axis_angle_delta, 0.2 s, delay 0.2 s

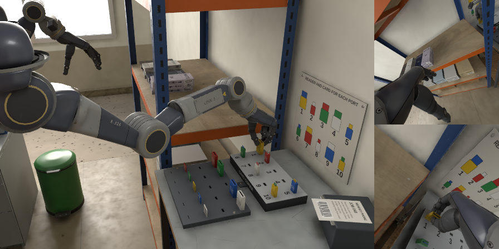R 744 -127 63, 4 -1 -100, 96 -27 4, 6, tips 15 36 124, 23 58 125, 6 57 125, -10 43 56, -22 42 51. L 327 355 259, 0 0 -100, -100 0 0, 96, tips 15 12 123, 21 -106 124, 4 -106 125, -13 -107 122, -28 -104 102. Base. Camera 66 -790 583, 46 77 -44, 85 -52 -2

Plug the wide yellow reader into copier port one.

right position: 0.0 0.1 -0.7; gripper: 0.0; thumb: 0.2 1.7 -0.7; index: -0.1 -0.9 -0.3; middle: -0.1 -0.9 -0.4; ring: 0.0 -0.1 0.0; little: 0.0 0.0 0.0
left position: 0.0 0.0 0.0; rotation: 0.99 -0.16 0.02 0.1
base: 0.0 0.0 0.0
